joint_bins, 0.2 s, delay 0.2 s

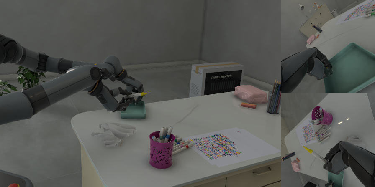R joints 72 5 -57 70 -135 50 -4, 559 328 179, 36 93 -7, 33 -20 -93, 5, tips 17 35 124, 24 57 125, 6 57 124, -13 51 121. L joints -20 64 16 100 46 -51 26, 474 638 45, 6 9 -99, -92 -39 -9, 0, tips 17 -38 124, 24 -54 124, 6 -56 124, -14 -43 57. Torso joints 257. Camera 955 -645 557, -32 89 -33, 94 34 3

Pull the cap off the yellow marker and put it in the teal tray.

128 128 128 128 128 128 128 0 128 128 128 128 128 128 128 128 128 128 128 128 129 127 126 126 126 130 128 0 128 128 128 128 128 128 128 128 128 128 128 128 128
